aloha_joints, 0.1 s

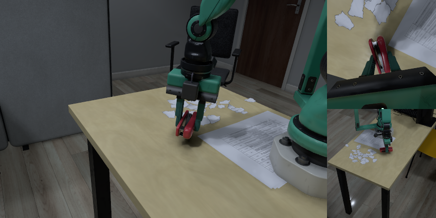R joints 11 10 143 26 -94, 271 -54 791, 3 -1 -100, -99 12 -3, 34. Camera 248 460 1068, 15 -89 -43, -98 -19 6
[0.198, 0.174, 2.490, 0.446, -1.645, 0.31]

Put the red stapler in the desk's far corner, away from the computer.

[0.201, 0.155, 2.465, 0.491, -1.640, 0.27]
